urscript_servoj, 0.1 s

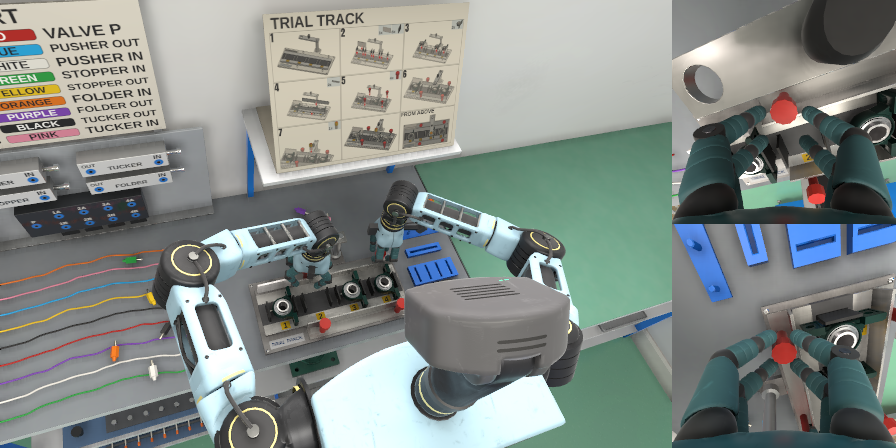R joints 57 43 -73 96 -111 89 63, 459 -187 64, -8 0 -100, -97 22 7, 13, tips 19 -15 131, 19 14 131, -19 15 131, -19 -15 131. L joints 86 16 -110 90 -95 69 -34, 437 19 64, 0 0 -100, -34 -94 0, 36, tips 18 26 131, 19 -26 131, -19 -26 131, -19 26 131. Torso joints 790. Base. Camera -2 256 1107, 46 -29 -84, -30 -94 15
servoj([0.9952, 0.7456, -1.2693, 1.6735, -1.9385, 1.5573, 1.0934]) # right
rq_move(226) # right
set_thumb([0.019, -0.015, 0.131]) # right
set_index([0.019, 0.014, 0.131]) # right
set_middle([-0.019, 0.015, 0.131]) # right
set_ring([-0.019, -0.015, 0.131]) # right
servoj([1.4998, 0.2776, -1.9278, 1.5794, -1.6507, 1.1988, -0.5892]) # left
rq_move(172) # left
set_thumb([0.018, 0.026, 0.131]) # left
set_index([0.019, -0.026, 0.131]) # left
set_middle([-0.019, -0.026, 0.131]) # left
set_ring([-0.019, 0.026, 0.131]) # left
set_torso([0.790])
set_base([0.000, 0.000, 0.0000])

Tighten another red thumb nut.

servoj([1.0365, 0.7532, -1.3221, 1.6737, -1.9122, 1.5327, 0.4831]) # right
rq_move(225) # right
set_thumb([0.018, -0.015, 0.131]) # right
set_middle([-0.019, 0.014, 0.132]) # right
set_ring([-0.019, -0.014, 0.131]) # right
rq_move(173) # left
set_thumb([0.018, 0.027, 0.131]) # left
set_index([0.019, -0.027, 0.131]) # left
set_ring([-0.019, 0.025, 0.131]) # left
set_base([0.000, 0.000, 0.0003])
